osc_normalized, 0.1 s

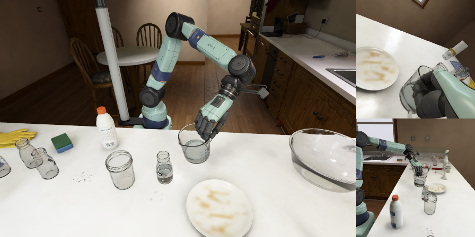R 335 -416 148, -7 -5 -100, -68 -72 8, 0, tips 26 67 103, 19 78 126, 3 66 126, -12 67 121, -28 76 109. Camera 291 -930 554, -12 83 -55, 99 12 -3

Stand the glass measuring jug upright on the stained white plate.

[0.067, -0.129, -0.037, -0.037, 0.022, 0.054, 1.00, 0.000, 0.000, 0.000, 0.000, 0.000, 0.000, 0.000, 0.000, 0.000, -0.001, 0.011, 0.007, 0.000, 0.000, 0.000]
